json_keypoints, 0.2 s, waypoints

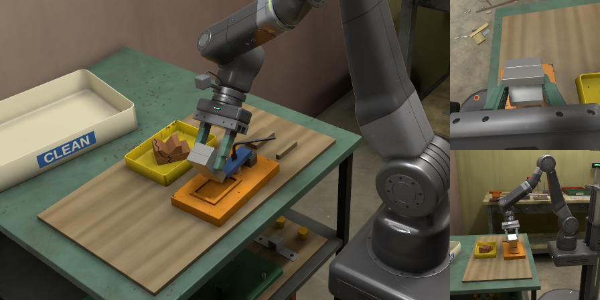R 454 128 114, -8 68 -73, 100 2 -10, 50. Base. Camera -311 938 939, 54 -61 -58, -78 -62 -7
{"arm": {"points": [464.2, 46.9, 201.4, 419.5, 127.8, 117.3, 489.1, 129.0, 110.5]}, "base": [0.0, 0.0, 0.000]}

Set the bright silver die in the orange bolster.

{"arm": {"points": [463.9, 30.4, 187.6, 423.7, 117.6, 109.7, 483.3, 118.9, 103.4]}, "base": [0.1, 0.0, 0.000]}
